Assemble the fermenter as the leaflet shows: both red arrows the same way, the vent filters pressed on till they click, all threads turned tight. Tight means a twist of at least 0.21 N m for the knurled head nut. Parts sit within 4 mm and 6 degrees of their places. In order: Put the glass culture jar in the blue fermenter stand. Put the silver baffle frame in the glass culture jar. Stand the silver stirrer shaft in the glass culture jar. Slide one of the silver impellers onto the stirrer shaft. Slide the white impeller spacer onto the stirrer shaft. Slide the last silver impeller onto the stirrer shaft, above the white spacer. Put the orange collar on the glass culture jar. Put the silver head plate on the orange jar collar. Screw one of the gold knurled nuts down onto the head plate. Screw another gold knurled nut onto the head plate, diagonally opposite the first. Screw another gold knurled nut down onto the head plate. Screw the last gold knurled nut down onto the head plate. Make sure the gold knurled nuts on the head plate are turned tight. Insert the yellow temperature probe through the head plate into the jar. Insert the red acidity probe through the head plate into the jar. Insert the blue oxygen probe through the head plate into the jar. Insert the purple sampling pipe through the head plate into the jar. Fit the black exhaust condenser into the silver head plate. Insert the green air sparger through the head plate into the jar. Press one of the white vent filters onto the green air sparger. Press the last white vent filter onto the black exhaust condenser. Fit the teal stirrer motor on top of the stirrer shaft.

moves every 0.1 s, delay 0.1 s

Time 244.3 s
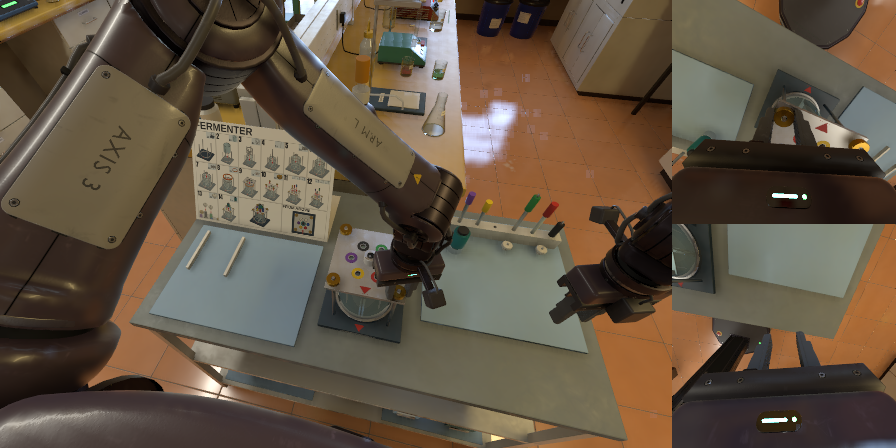C551 R594624298500600500600500506034e624534234 L531644319500600500400500499027e476520312

L498499499500520500500
hold
L498499500
L498499500500501500511
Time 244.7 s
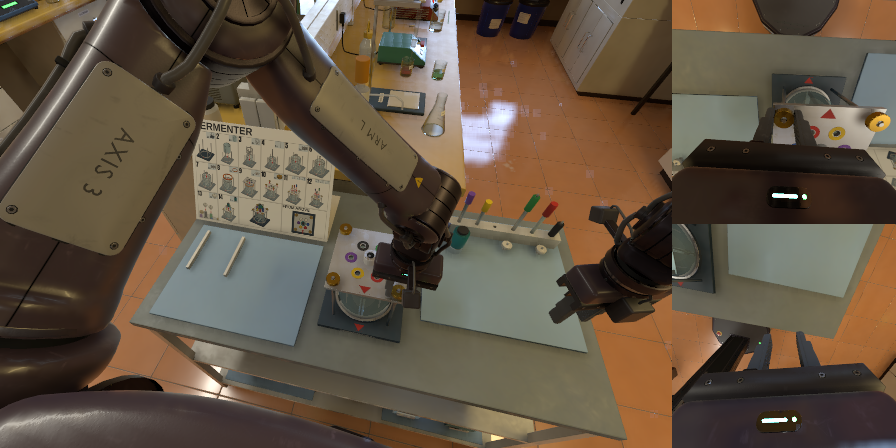C551 R594623298500600500600500506034e624534234 L531644319500600500404500527027e478518309

hold
hold
hold
hold
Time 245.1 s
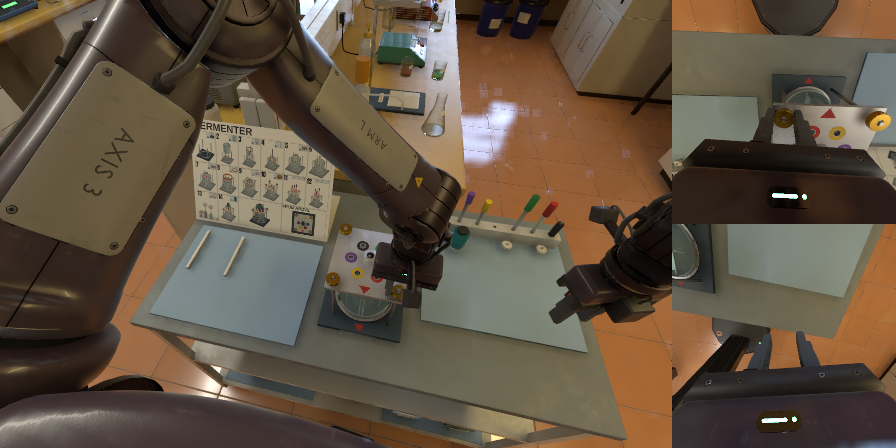C551 R594624298500600500600500506034e624534234 L531644319500600499404500528027e478518309

hold
hold
hold
hold
L499498499
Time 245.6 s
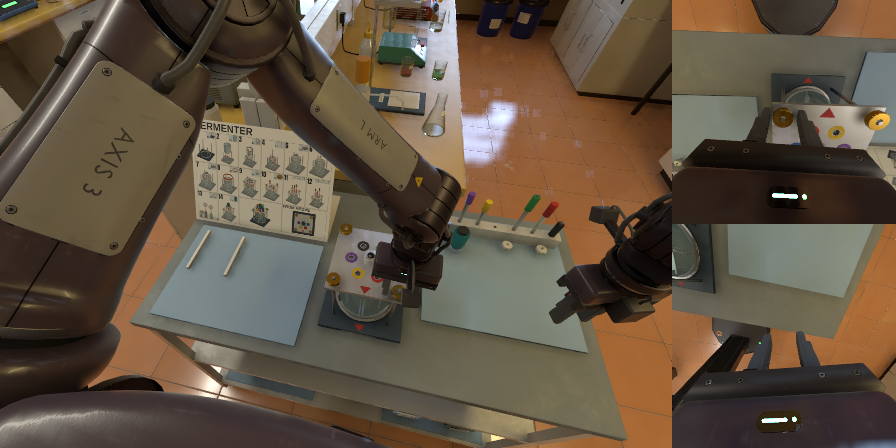C551 R594623298500600500600500506034e624534234 L531644319500600499404500528038e478518309

L499489499
L498479499500499500500
L497472500500497500500
L495471500500492500500
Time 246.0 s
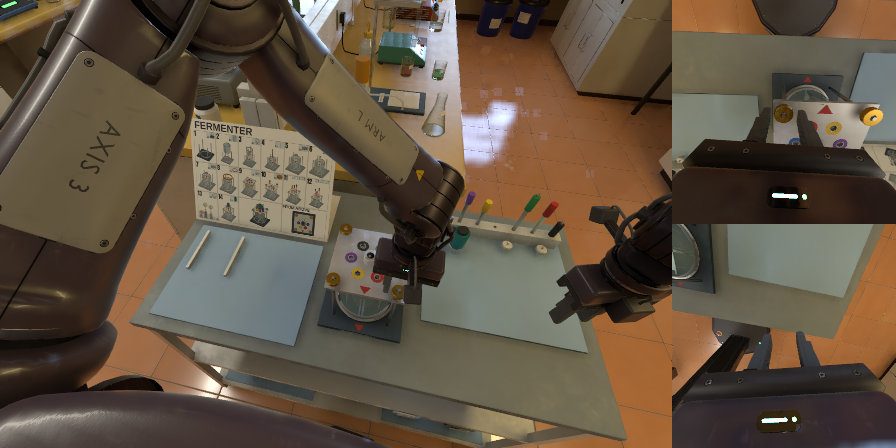C551 R594624298500600500600500506034e624534234 L531639319500600499404500527038e477515308

L491482501500482500500
L486494502500471500500
L484500502500466500500
L484500503500465500503
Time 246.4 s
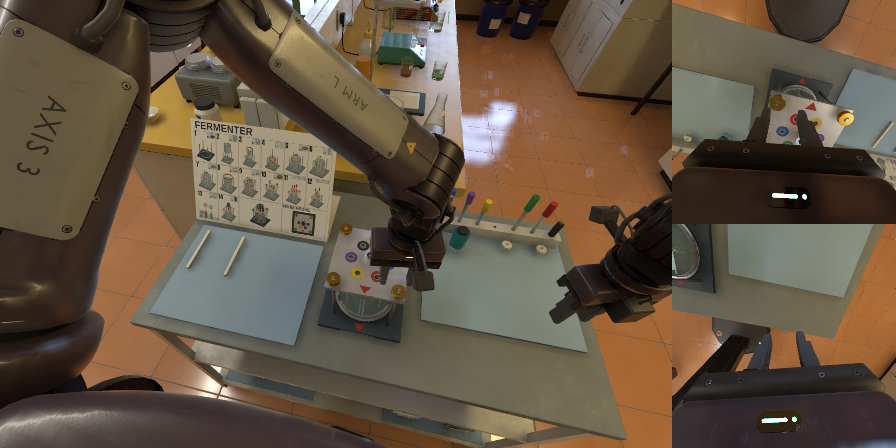C551 R594623299500600500600500506034e624534235 L528631320500600500400500507038e470511309

L484500503500465500500e478516517
L485500503500465500500e477518517
L484500502500465500500
L484499502501465500500
